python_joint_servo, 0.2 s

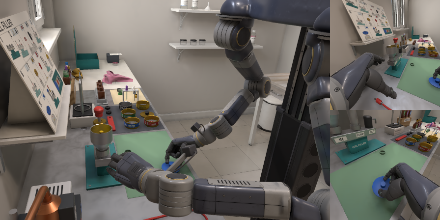R joints -15 -39 -17 106 -63 -56 134, 289 -166 26, 48 23 -85, 43 -90 0, 18, tips 15 23 125, 15 69 125, 6 43 74, -10 40 66, -21 39 60. L joints 59 38 -84 82 105 -52 -44, 471 46 175, -13 -66 -74, -67 61 -42, 96, tips 15 12 123, 21 -106 124, 4 -106 125, -13 -107 122, -28 -104 102. Torso joints 649. Base. Camera 582 624 619, -28 -87 -40, -96 29 5
right.servo_j([-0.268, -0.674, -0.297, 1.846, -1.103, -0.971, 2.341])
right.gripper.move(0.018)
right.move_thumb(0.015, 0.023, 0.125)
right.move_index(0.015, 0.069, 0.125)
right.move_middle(0.006, 0.043, 0.074)
right.move_ring(-0.010, 0.040, 0.066)
right.move_little(-0.021, 0.039, 0.060)
left.servo_j([1.036, 0.668, -1.472, 1.435, 1.835, -0.905, -0.766])
left.gripper.move(0.096)
left.move_thumb(0.015, 0.012, 0.123)
left.move_index(0.021, -0.106, 0.124)
left.move_middle(0.004, -0.106, 0.125)
left.move_ring(-0.013, -0.107, 0.122)
left.move_little(-0.028, -0.104, 0.102)
torso.move(0.649)
base.move(0.000, 0.000, 0.000)

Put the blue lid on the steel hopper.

right.servo_j([-0.268, -0.674, -0.297, 1.845, -1.104, -0.971, 2.341])
right.gripper.move(0.011)
right.move_thumb(0.015, 0.029, 0.125)
right.move_index(0.015, 0.064, 0.125)
right.move_middle(0.006, 0.044, 0.074)
right.move_ring(-0.010, 0.040, 0.067)
